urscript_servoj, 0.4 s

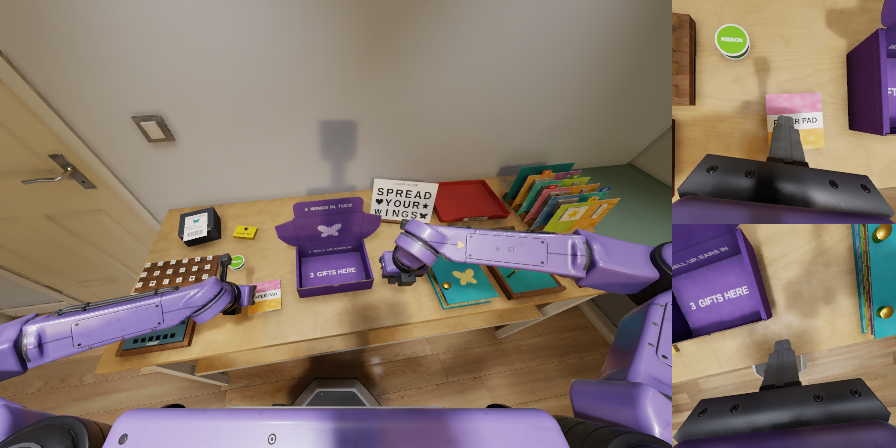R joints 98 55 73 131 53 89 47, 400 -149 951, 14 4 -99, 6 -100 -4, 0. L joints 81 81 65 138 18 66 55, 397 252 864, 45 -6 -89, -5 -100 4, 0. Torso joints 789. Base. Head 0 50. Camera 127 0 1501, 64 0 -77, 0 -100 0
servoj([1.7033, 0.9661, 1.2802, 2.2836, 0.9181, 1.5557, 0.8242]) # right
rq_move(255) # right
servoj([1.4212, 1.4063, 1.1263, 2.4131, 0.3136, 1.1536, 0.9670]) # left
rq_move(255) # left
set_torso([0.789])
set_base([0.000, 0.000, 0.0000])
set_head([-0.0002, 0.8738])

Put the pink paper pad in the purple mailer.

servoj([1.6289, 0.6059, 1.3693, 2.1343, 0.8691, 1.5523, 1.0120]) # right
servoj([1.4649, 1.5044, 1.1494, 2.3889, 0.5187, 1.1292, 0.8650]) # left
set_base([0.000, 0.000, -0.0004])
set_head([-0.0016, 0.8737])
